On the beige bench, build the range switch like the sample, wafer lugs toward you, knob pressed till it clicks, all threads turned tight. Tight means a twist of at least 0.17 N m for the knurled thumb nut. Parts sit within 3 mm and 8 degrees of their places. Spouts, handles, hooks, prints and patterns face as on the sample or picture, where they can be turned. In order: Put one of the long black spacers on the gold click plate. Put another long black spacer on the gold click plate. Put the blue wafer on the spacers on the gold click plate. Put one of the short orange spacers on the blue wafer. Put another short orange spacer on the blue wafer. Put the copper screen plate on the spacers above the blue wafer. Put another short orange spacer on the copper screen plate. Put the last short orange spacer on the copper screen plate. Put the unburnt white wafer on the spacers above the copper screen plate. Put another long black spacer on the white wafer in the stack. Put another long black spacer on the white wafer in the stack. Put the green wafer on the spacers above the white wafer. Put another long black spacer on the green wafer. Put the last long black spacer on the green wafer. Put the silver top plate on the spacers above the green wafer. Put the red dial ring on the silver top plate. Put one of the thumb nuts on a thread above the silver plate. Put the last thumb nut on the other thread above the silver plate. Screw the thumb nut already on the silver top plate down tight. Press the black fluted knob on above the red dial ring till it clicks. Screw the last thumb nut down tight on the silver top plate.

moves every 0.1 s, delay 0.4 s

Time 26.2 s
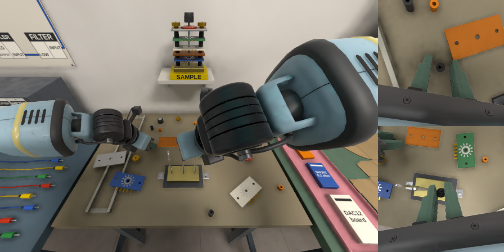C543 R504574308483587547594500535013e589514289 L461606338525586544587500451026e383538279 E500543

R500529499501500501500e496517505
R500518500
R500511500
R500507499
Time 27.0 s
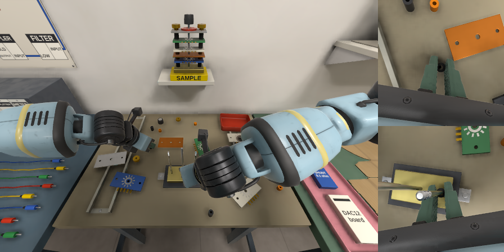C543 R504601308483586548594500534013e586531294 L461607339525586544587500451012e383539279 E500543

R500500501500500500500
hold
R501498498 L501497500
R503495493 L500492500
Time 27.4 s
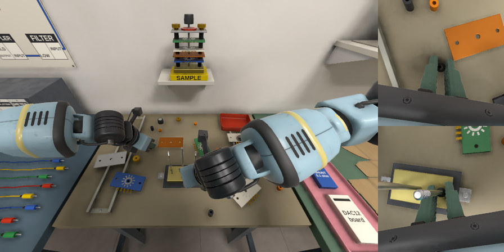C543 R504602308483586547594500534024e585531295 L461607339525586544587500451012e383539279 E500543

R508489487 L501482499
R517481483 L502471497
R527476488500501500500 L507464490499499501500
R538475501500502500500e542482479 L512461482499497501500e503477498
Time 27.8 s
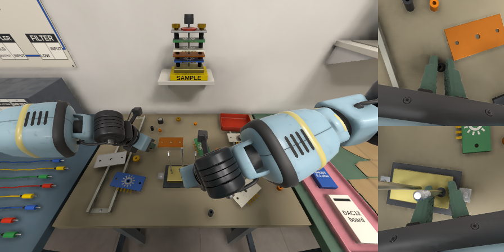C543 R504601307483586547594500534024e586531294 L461606339525586544587500451012e383538279 E500543

R544477513499502500500e549484472 L517462476500496500500e506475499
R545478518499502500500e550488467 L521465471500496500500
R545479520500502500500 L523469468500496500500
R545479520500502499500 L523471467500495500500
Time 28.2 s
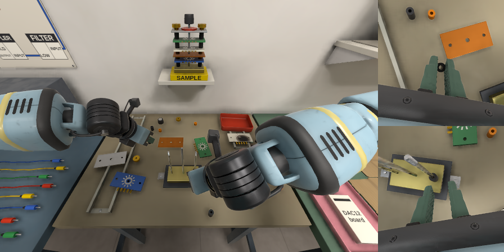C543 R513593302483586548594500534024e598525289 L463593336524587544588500452012e383531278 E500543

R545479521500503499500 L523470467499495500500
R545479520e532500465 L523470467499495500500
R543480519500502500500e527500467 L521475469500495500500
R539482517500502500500 L519484472500496500500
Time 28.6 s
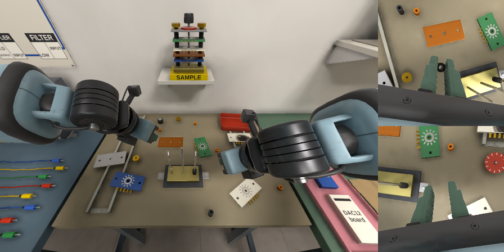C543 R532583309484586548595500531024e618522274 L472578323521586546591500458012e387521279 E500543

R532487513500502499500 L514495479500497500500
R522493508 L507505490
R512498503 L502509498
R505500501
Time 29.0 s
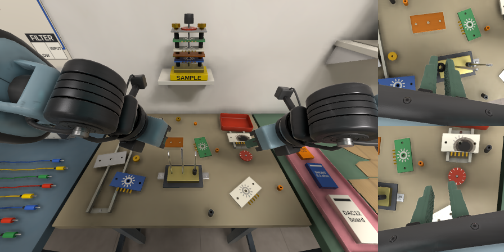C543 R549575317485586548596500528024e628522263 L480568311518586547593500464012e394514281 E500543

R501500500 L500501500
hold
hold
L501502504
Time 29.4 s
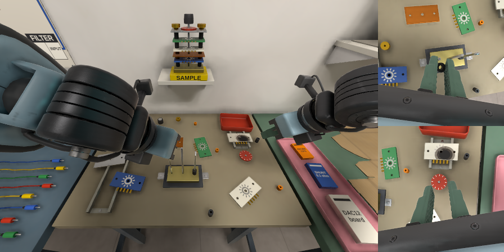C543 R559572321486586549596500527024e633524256 L484568305517586547594500467012e399512283 E500543

L502504507e502499501
R500500500 L503505508
L503504507
L501506504
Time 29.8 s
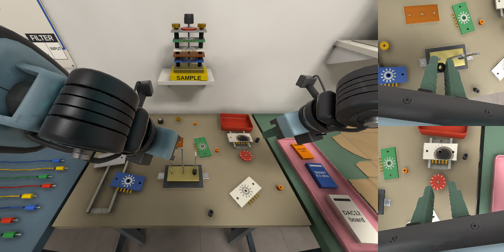C543 R559572321487586549596500527024e633524256 L484568305517586547594500467012e399512283 E500543

L500508502
L500512500
L501517499
L500526500
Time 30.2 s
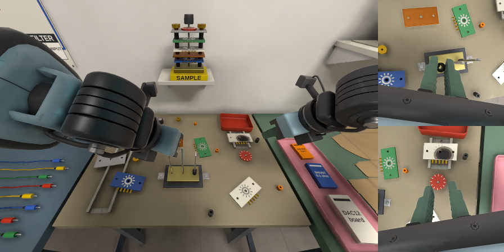C543 R559572321487586549596500527024e633524256 L485571309517586547594500467012e400513284 E500543

L500536500
L500543500e505522509
L500544500e505525509
L500537500e505522507
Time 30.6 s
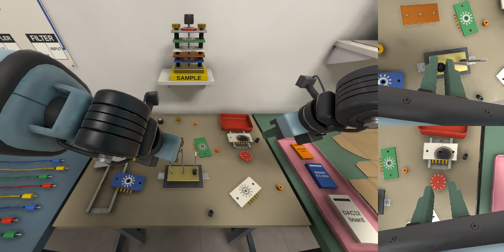C543 R559572321487586549596500527024e633524256 L485579309517586547594500467012e401518286 E500543

L500529499
L500520499
L500511500
L500505500
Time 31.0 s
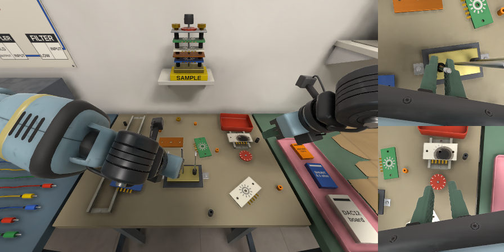C543 R559572321487586549596500527024e633525256 L485595309517587547594500467012e402526289 E500543

hold
L500501500
hold
L500501500500500500512
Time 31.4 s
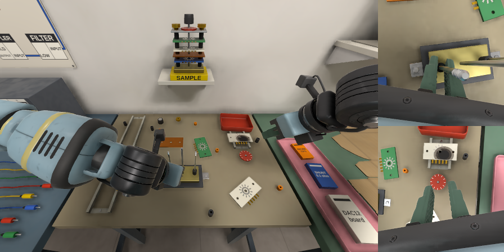C543 R559572321487586549596500527024e633524256 L485602309517586548594500467012e403532291 E500543

hold
hold
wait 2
L498497496
L496493491500500500540
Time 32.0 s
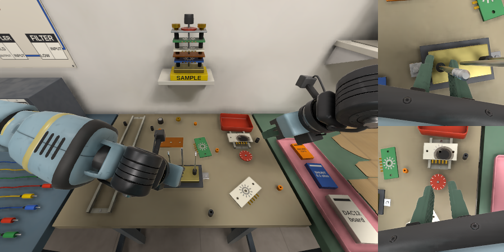C543 R559572321487586549596500527024e633524256 L485602309517586548594500467024e403532291 E500543

L489488483499499500540
L481485478498497501540e484488491
L467487483495494502540e472485483
Re500500500 L455492493493491503540e464489476
L448497499492490507539e465492475
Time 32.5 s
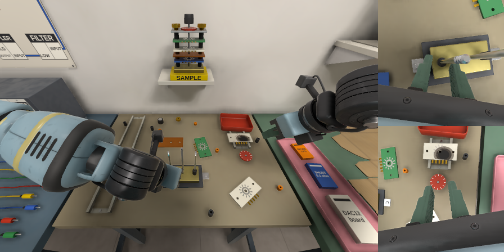C543 R559572321487586549596500527024e633524256 L483599305517587547594500467042e401530290 E500543

L449498502493490510500
L455503502493490512500
L463505503495492511500
L477509502497495508500
